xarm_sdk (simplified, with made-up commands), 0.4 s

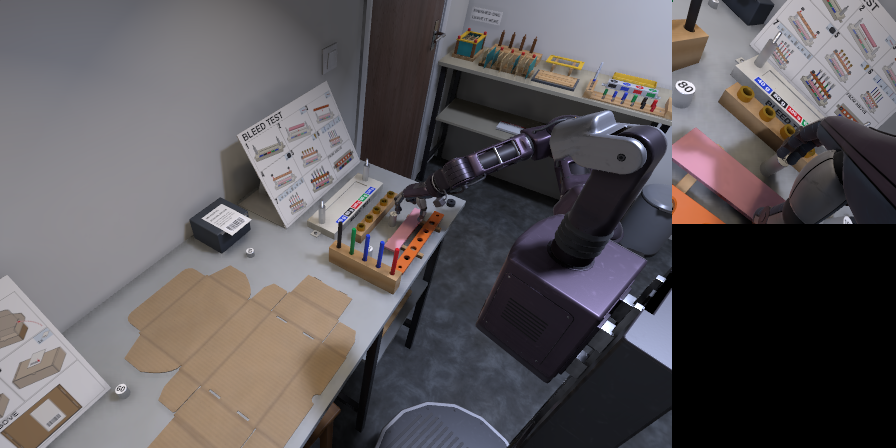R 473 -170 78, 0 0 -100, 96 27 0, 51, tips 13 9 105, 20 71 106, 5 73 105, -9 34 55, -18 32 50. Base. Camera -31 564 843, 54 -49 -69, -65 -76 3
arm.set_servo_cartesian([473.0, -169.5, 78.5, -179.9, -0.1, 105.8])
arm.set_gripper_position(540)
arm.move_thumb(12.8, 8.5, 104.6)
arm.move_index(19.7, 71.4, 105.5)
arm.move_middle(5.2, 73.3, 105.3)
arm.move_ring(-8.6, 34.0, 55.5)
arm.move_little(-18.2, 32.4, 50.0)
base.move(0.0, 0.0, 0.0)

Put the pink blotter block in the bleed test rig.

arm.set_servo_cartesian([473.7, -169.6, 48.1, -180.0, 0.0, 105.8])
arm.set_gripper_position(523)
arm.move_thumb(12.7, 7.5, 104.5)
arm.move_index(19.7, 69.7, 105.5)
arm.move_middle(5.2, 70.5, 105.2)
arm.move_ring(-8.5, 33.5, 55.6)
arm.move_little(-18.0, 32.3, 50.3)
base.move(0.0, 0.1, 0.0)
